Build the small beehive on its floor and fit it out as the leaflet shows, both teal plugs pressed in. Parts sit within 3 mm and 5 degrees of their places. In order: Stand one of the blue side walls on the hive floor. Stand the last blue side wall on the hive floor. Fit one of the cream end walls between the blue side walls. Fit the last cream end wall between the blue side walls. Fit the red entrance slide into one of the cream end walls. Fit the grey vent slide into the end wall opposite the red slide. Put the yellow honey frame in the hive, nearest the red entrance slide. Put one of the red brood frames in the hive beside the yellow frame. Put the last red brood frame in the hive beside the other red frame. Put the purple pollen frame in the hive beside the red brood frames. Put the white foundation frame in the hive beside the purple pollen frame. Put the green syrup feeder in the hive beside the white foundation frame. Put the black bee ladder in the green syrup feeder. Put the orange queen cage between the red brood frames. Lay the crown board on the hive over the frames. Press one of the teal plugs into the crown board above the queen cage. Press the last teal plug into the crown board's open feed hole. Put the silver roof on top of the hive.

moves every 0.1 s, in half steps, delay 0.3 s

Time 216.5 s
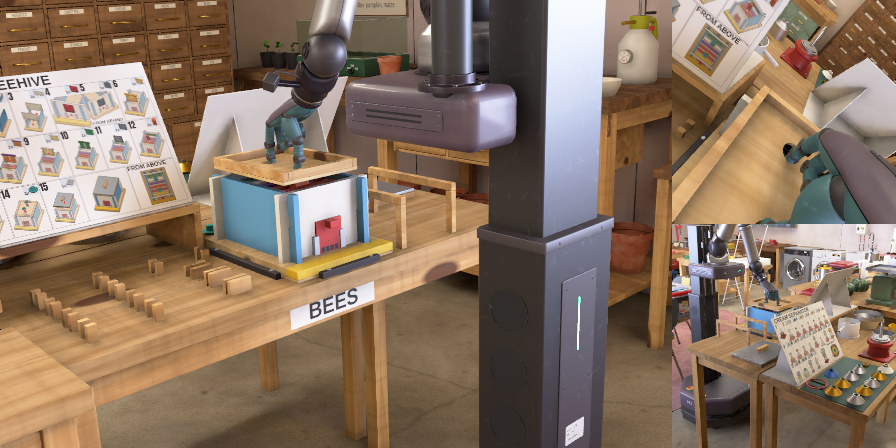C516 R470579638500600500434500575041t516513624i515592627m506545563r490543556l478542551e516443622

hold
hold
hold
R505504498
R508510496503500499500
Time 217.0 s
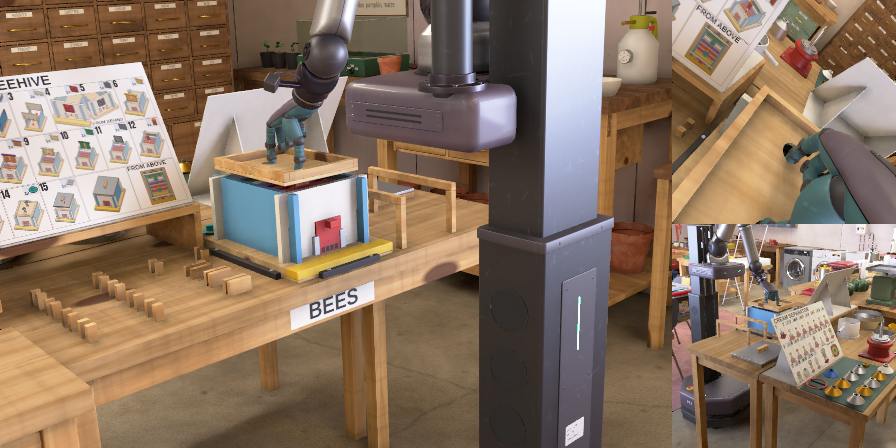C516 R470579638500600500434500575041t516513624i515592627m506545563r490543556l478542551e516443622

R507516494
R504516495
R503512497
hold
hold
hold
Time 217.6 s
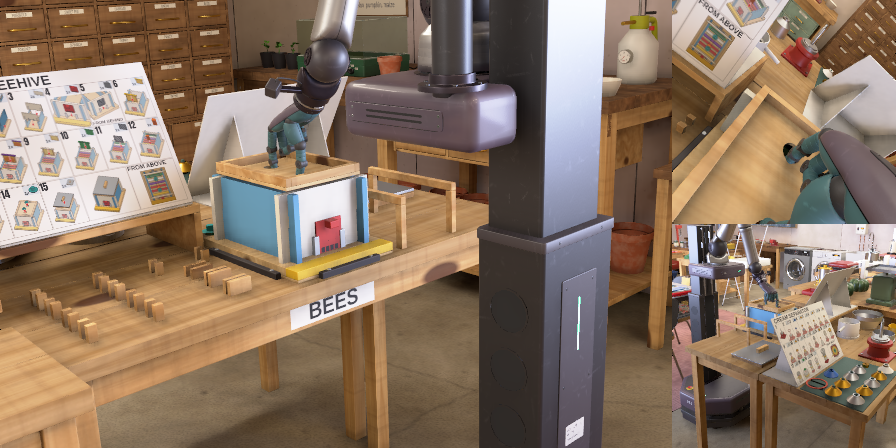C516 R471582637501600501434500575041t516513624i515592627m506545563r490543556l478542551e514446624

R502498501t501515498i501485500
R502496501500500500500t500505500i500495501
Rt500499500i500501500
Rt500497500i500503500
Rt500496500i500504500
R501496498
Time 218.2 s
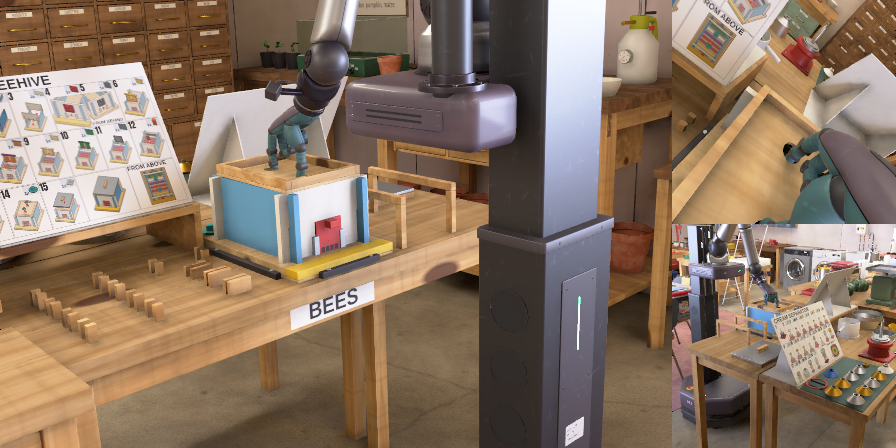C516 R471582637501600501434500575043t516512624i515593627m506545563r490543556l478542551e514445624

R501488498t500491500i500501500m500499503r500499502l500499501e508492496
R501478498t500490500i500498500m500499506r500496504l501497503
R503474499i500496500r500499505l500499504
R503476499i500498499m500500506r500499503l500499503
R503484499m500500505r500501504l501499505
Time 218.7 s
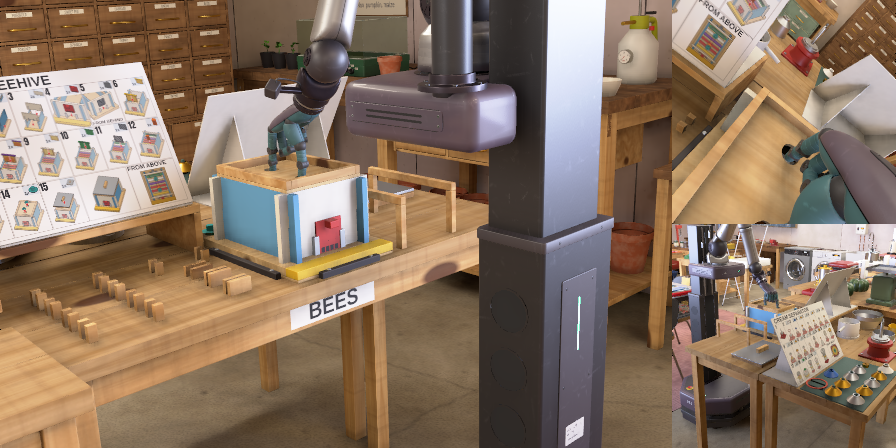C516 R471580637501600501434500575053t516502625i515596626m506544566r490541558l478541552e515444623

Ri500501499m500499505
Ri500501500r500501503l501500504
Rr500500502
Rl500500501
Rr500499501
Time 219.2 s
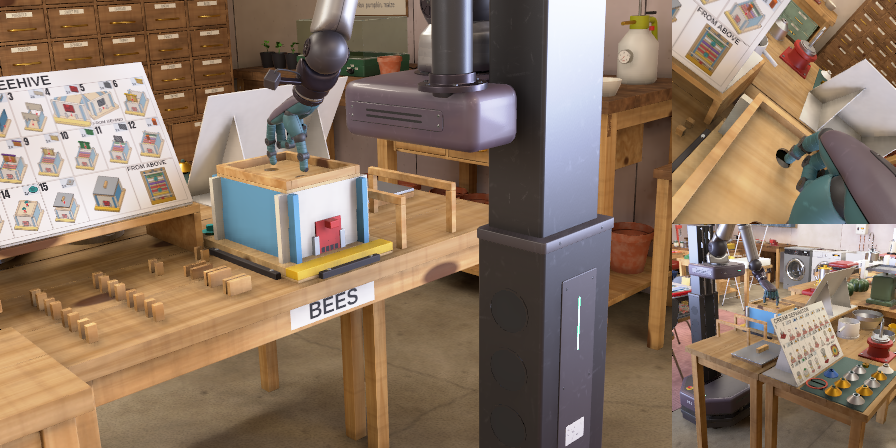C516 R471577637501600501434500575055t516499624i515595625m506543574r490542564l479539559e516441621

R495488507499496502500t500512500i500489500r500499501
R481470516497490503500r500499501
R455462535493478508500t500511500i500490500
R429472554487464512500t500510500i500490500
R407486572482452515500t500510500i500489500
R398496584480448514500t499500500i500498500
R395496587480446514500t500505499i500494499m500500499r500500499l500500499
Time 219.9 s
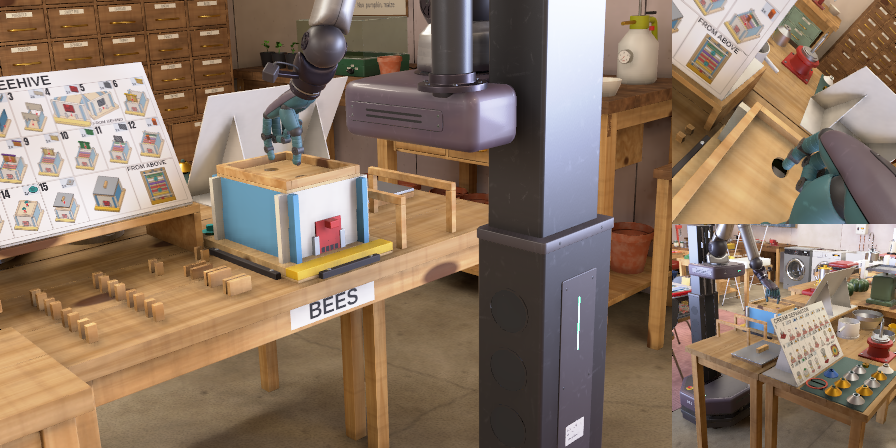C516 R466573640498600498428500570037t516511625i515583626m506543574r490540566l479539560e521440622

R393496588480446514500t500502500i500497500m500501500r499500500l501500500
R393496588478446513500t500504500r500500501
R392498590477446511500t500504499i500496499r500500501e489656581
R401514583478450509500t500512498i501487497m500500498r500500498l500501498e454658560
R415542567481456506500t500501500i499500500m500499500r500500499l499500500
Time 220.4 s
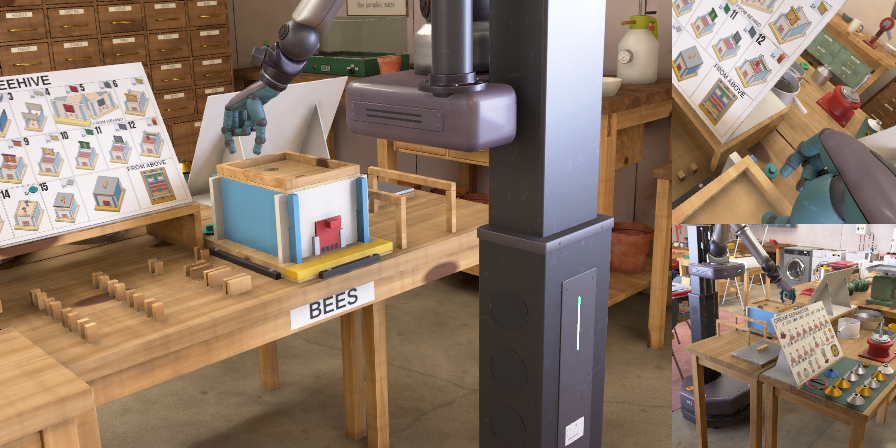C516 R444572656493598482408501538024t515519624i515573626m506544574r490540566l479539559e533461642

R441572544486470503500r500500501l500500501
R468592524i499507501r500500501
R488604508497494501500m500500501
R499610502499498502500t500499500
R501612498
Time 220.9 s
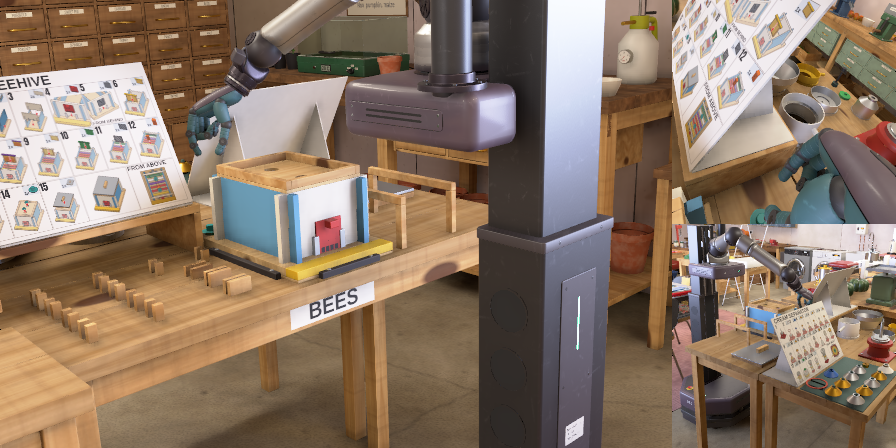C516 R426580670498594467400500508019t515523624i515571625m506543574r490540566l479539560e521491651

R501610498
R501598498
R503578499
R503552499
hold
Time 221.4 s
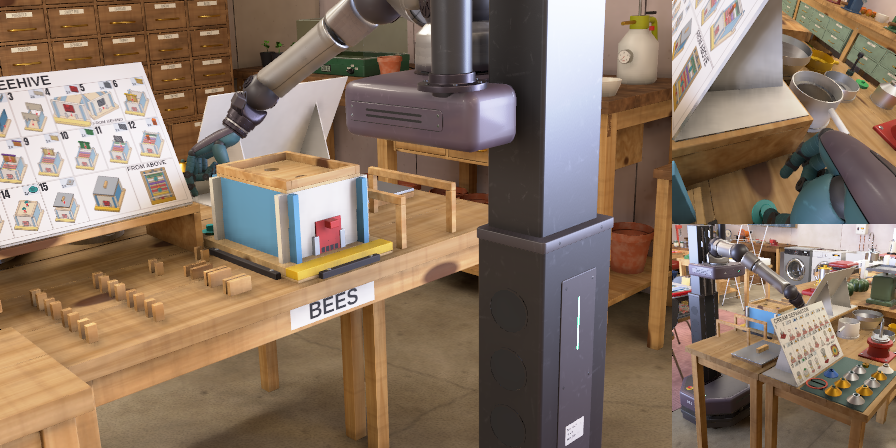C516 R425602671498594466400500506021t515522624i515573625m506543575r490540566l479539560e517509650

hold
R501502498
hold
hold
R501508498t500505500i500496500
